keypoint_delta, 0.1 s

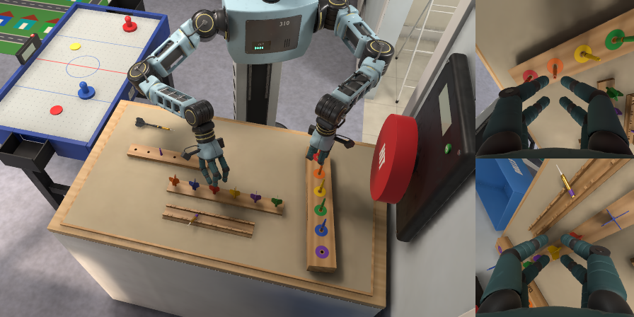R -68 1022 656, 22 82 -53, -54 55 64, 17, tips 18 -17 131, 19 16 131, -19 17 131, -19 -16 131. L 259 995 727, 1 100 1, -50 1 -86, 16, tips 18 16 131, 19 -16 131, -19 -16 131, -19 15 131. Base. Camera 1142, 0 81 58, 100 0 0

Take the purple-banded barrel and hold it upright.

R498510445430519508419494498i500500500m500500500r500501500 L500486500508500501493500498t500501500i500500500m500500500r500500500 B500500500
